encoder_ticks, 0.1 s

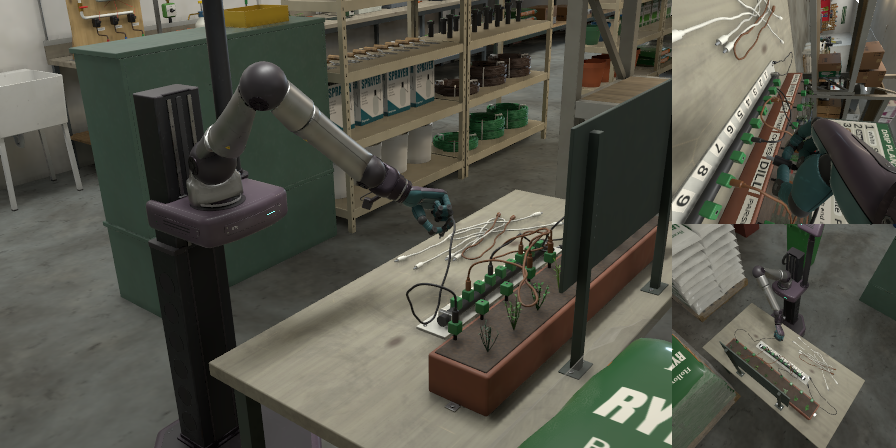R joints 11 51 51 112 24 -29 -118, 553 286 176, 71 -9 -70, 14 99 2, 1, tips 18 36 106, 19 57 108, 7 45 63, -10 43 56, -22 41 51. Torso joints 738. Base. Camera 1399 -1027 845, -62 68 -38, 75 66 -6
2177,2633,2632,3326,2318,1721,710,1,18,36,106,19,57,108,7,45,63,-10,43,56,-22,41,51,738,0,0,2048

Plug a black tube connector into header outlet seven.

2148,2738,2623,3243,2148,1636,689,0,20,53,96,22,42,98,7,45,63,-10,43,55,-21,41,51,738,0,0,2048
